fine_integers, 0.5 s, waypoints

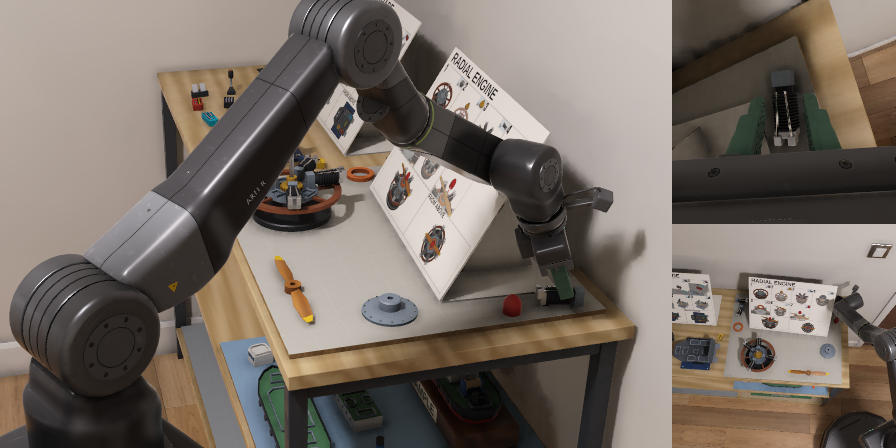R 801 -109 53, 42 -8 -90, -68 -69 -26, 33. Base. Camera -433 -855 836, 64 63 -44, 71 -71 1
80070,-10936,5344,-27217,11943,-6563,3262,0,0,0

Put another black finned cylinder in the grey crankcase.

80616,-10818,3385,-27196,11941,-6585,1662,-8,6,-1
